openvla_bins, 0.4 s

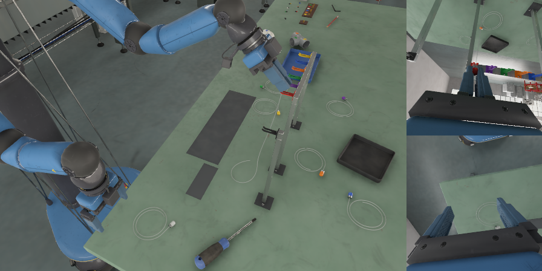R -250 201 748, 3 68 73, 42 -67 61, 94. L 207 -133 714, 66 70 29, 44 -67 60, 11. Camera 766, -3 -68 -73

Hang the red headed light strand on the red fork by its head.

128 128 128 128 128 128 255 135 133 129 128 128 128 0
